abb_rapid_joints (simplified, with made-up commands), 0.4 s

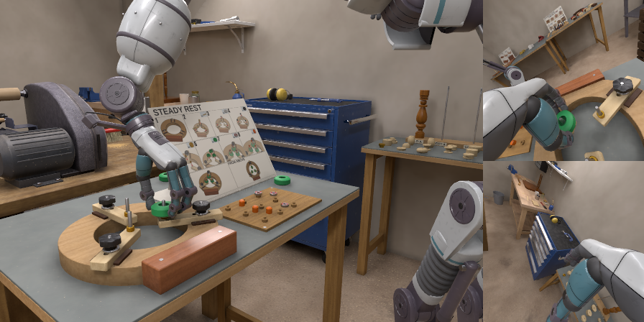R joints 113 22 -60 113 67 -115 78, 599 53 573, 0 0 -100, 100 0 0, 119, tips 21 -14 152, 30 130 154, 6 130 155. L joints -2 113 -90 88 -1 56 -34, -107 793 84, 0 1 -100, 49 87 1, 46, tips 21 -23 153, 33 -89 154, 9 -90 154. Torso joints 517. Base. Camera -887 663 373, 97 -5 -24, -5 -100 0
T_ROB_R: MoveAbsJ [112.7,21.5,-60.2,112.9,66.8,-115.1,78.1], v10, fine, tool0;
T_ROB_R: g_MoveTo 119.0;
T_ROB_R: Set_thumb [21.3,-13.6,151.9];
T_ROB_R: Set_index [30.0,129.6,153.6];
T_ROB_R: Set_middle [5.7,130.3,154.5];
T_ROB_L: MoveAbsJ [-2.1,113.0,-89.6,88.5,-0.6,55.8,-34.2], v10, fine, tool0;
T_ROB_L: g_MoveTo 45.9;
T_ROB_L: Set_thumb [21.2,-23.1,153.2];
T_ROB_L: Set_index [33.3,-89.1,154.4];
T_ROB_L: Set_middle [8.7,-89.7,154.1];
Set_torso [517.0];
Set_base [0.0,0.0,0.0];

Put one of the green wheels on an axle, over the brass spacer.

T_ROB_R: Set_thumb [21.2,-13.5,151.9];
T_ROB_R: Set_middle [5.7,130.2,154.5];
T_ROB_L: g_MoveTo 48.8;
T_ROB_L: Set_thumb [22.1,-21.7,153.3];
T_ROB_L: Set_index [33.3,-90.1,154.4];
T_ROB_L: Set_middle [8.7,-90.8,154.1];
Set_base [0.0,0.1,0.0];
